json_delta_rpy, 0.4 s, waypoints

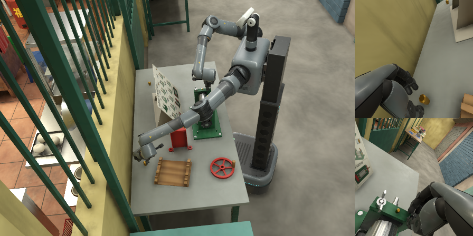R 275 127 210, 1 0 -100, 26 -96 1, 11, tips 16 33 123, 24 57 123, 6 64 125, -13 40 59. L 479 684 58, 1 1 -100, -93 36 0, 34, tips 17 -21 123, 26 -72 125, 6 -72 125, -13 -40 66. Base. Camera -245 1540 1547, 33 -60 -73, -92 -39 -9

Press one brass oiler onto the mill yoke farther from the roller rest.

{"right": {"position": {"x": -2.6, "y": -0.5, "z": -1.1}, "rotation": {"roll": 0.3, "pitch": 0.7, "yaw": -15.2}, "grip": 0.00, "thumb": {"thumb_x": 4.1, "thumb_y": 8.7, "thumb_z": -2.0}, "index": {"index_x": 0.1, "index_y": -2.1, "index_z": -0.7}, "middle": {"middle_x": 0.0, "middle_y": -8.9, "middle_z": -2.8}, "ring": {"ring_x": 0.0, "ring_y": 1.0, "ring_z": -2.2}}, "left": {"position": {"x": -1.0, "y": 0.0, "z": 1.0}, "rotation": {"roll": 0.0, "pitch": -0.1, "yaw": 0.0}, "grip": 0.36, "thumb": {"thumb_x": 0.1, "thumb_y": 0.1, "thumb_z": 0.0}, "index": {"index_x": -0.1, "index_y": -0.1, "index_z": 0.0}, "middle": {"middle_x": 0.0, "middle_y": -0.8, "middle_z": -0.5}, "ring": {"ring_x": 0.0, "ring_y": 0.5, "ring_z": 0.1}}}
